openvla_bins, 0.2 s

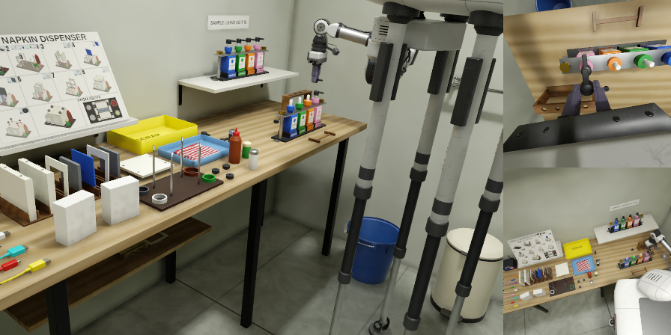R 283 -395 1987, -8 92 38, -47 30 -83, 23. Base. Camera 581, 8 -92 -38

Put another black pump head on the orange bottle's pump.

117 130 100 127 129 128 0 128 128 128
